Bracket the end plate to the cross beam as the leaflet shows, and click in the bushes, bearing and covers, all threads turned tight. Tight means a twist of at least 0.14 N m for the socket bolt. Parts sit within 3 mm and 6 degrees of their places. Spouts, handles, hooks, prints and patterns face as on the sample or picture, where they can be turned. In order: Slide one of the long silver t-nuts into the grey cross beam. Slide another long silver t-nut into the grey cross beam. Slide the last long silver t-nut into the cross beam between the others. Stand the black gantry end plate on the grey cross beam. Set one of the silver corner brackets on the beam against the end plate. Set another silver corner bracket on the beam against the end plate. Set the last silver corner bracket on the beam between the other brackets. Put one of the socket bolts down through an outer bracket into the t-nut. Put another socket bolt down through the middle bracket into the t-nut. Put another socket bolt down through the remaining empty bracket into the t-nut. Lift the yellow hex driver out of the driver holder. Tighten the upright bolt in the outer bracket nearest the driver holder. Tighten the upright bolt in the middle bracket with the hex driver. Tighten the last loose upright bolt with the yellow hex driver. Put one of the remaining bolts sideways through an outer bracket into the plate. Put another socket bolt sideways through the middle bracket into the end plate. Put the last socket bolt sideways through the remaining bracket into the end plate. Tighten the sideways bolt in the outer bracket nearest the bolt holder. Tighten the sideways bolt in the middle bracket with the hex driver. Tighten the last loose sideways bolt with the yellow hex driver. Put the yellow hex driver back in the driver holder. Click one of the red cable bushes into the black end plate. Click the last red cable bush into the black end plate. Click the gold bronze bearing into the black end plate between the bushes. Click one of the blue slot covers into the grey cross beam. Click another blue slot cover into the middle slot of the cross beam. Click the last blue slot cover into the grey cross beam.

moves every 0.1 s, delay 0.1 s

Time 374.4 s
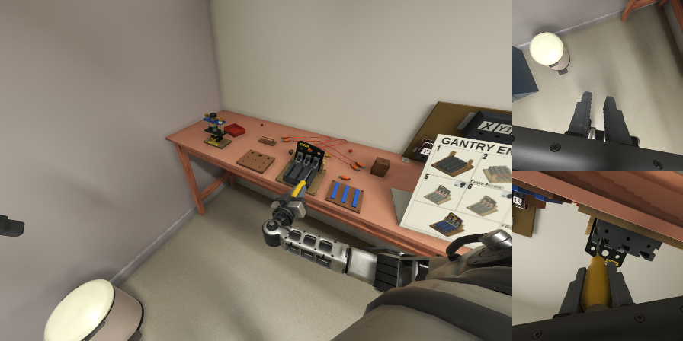C540 R542617364554500584424544549025e572599281 L407560285486593535592500539018e374540217

R500500502532499551500
R500500502532499551500
R500499502532499551500
R500499502532499551500
R500499502532499551500
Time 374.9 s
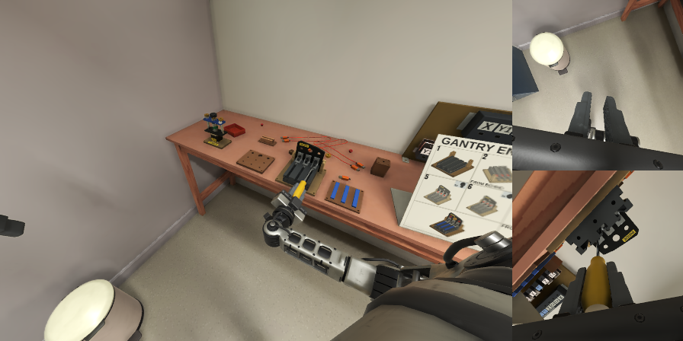C540 R542617364554500584433439542025e570601276 L407560285486593535592500539018e374540217

R500499502532499551500
R500499502532499550500
R500499502532499551500e496502495
R500499501532499551500
R500499501532499551500
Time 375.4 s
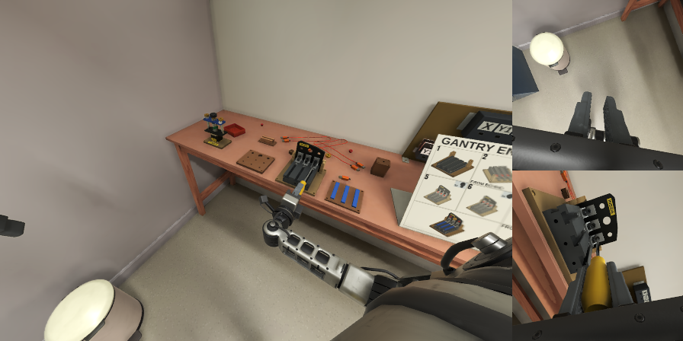C540 R542617364554500584516402489025e567604271 L407560285486593535592499539018e374540217

R501499501532499551500
R501499501532499551500
R501499501532500551500
R501499501532500551500
R501499501532500551500e497501497
